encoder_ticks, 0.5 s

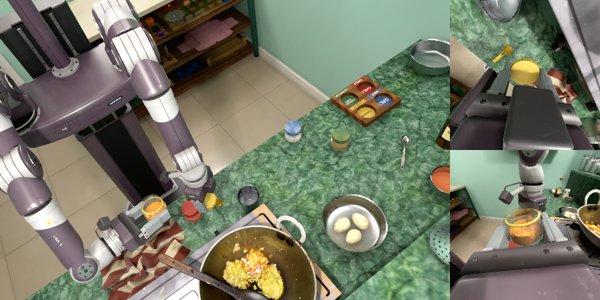R joints 3 66 45 35 -104 -91 -158, 487 5 251, -16 98 -12, 96 18 19, 63. L joints -7 51 27 78 0 23 47, 486 135 145, 1 0 -100, 64 -77 1, 57. Torso joints 904. Base. Camera 1008 33 1050, -56 22 -80, 55 82 -16
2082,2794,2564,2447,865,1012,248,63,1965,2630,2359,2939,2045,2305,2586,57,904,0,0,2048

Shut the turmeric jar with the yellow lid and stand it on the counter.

2058,3035,2429,2346,918,963,366,55,1895,2439,2333,3051,2044,2414,3228,48,904,0,0,2048
